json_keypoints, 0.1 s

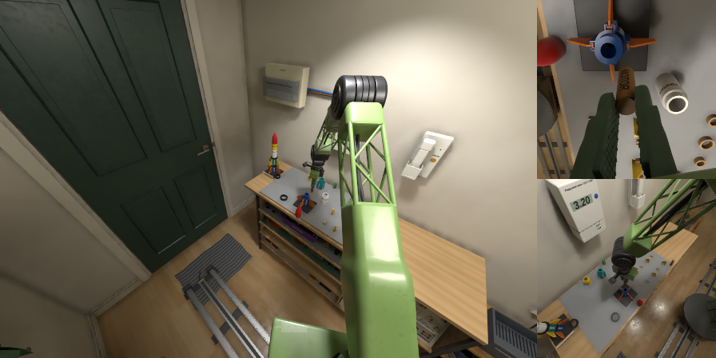R 915 90 185, 0 0 -100, 96 -29 0, 16. Base. Camera 24 211 931, 76 14 -63, 18 -98 0
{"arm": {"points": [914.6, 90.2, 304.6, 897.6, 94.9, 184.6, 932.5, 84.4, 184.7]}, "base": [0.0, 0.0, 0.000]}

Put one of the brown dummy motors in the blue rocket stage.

{"arm": {"points": [909.2, 114.0, 300.6, 899.9, 116.9, 180.6, 919.0, 111.1, 180.7]}}
